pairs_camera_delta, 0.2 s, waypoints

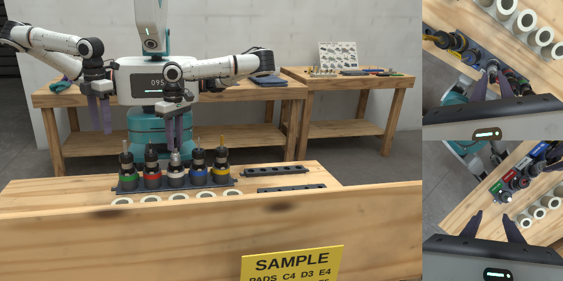R -366 -42 1039, -1 92 39, 76 26 -60, 59. L -128 17 1102, -1 92 39, -61 30 -73, 29. Base. Camera 611, 1 -92 -39

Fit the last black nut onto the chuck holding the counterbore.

R: position x=+0 y=-1 z=+0 rotation rx=-0.1 ry=-0.2 rz=-0.1 | L: position x=+3 y=-54 z=-28 rotation rx=+1.0 ry=-5.9 rz=-1.0 | base forward=+0 left=+0 turn_left=+0.0
